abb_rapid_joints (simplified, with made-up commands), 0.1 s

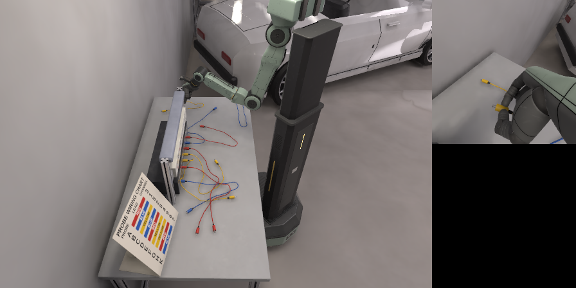R joints -32 7 107 -7 -83 65, 540 305 951, -4 49 -87, 89 -37 -25, 0, tips 22 41 129, 25 66 132, 8 55 76, -14 52 67. Torso joints 750. Base. Camera -769 1047 1977, 58 -45 -68, -62 -78 -1
MoveAbsJ [-32.4,7.3,107.3,-7.4,-83.0,65.5], v10, fine, tool0;
g_MoveTo 0.2;
Set_thumb [22.0,41.2,128.9];
Set_index [25.1,66.4,131.8];
Set_middle [8.0,54.6,75.9];
Set_ring [-13.6,52.2,67.0];
Set_torso [749.8];
Set_base [0.0,0.0,0.0];

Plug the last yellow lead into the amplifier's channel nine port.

MoveAbsJ [-34.6,4.1,114.6,-8.6,-91.6,68.6], v300, fine, tool0;
g_MoveTo 0.0;
Set_thumb [24.8,61.1,117.9];
Set_index [28.5,47.4,118.7];
Set_middle [8.0,54.2,75.3];
Set_ring [-13.6,52.2,67.1];
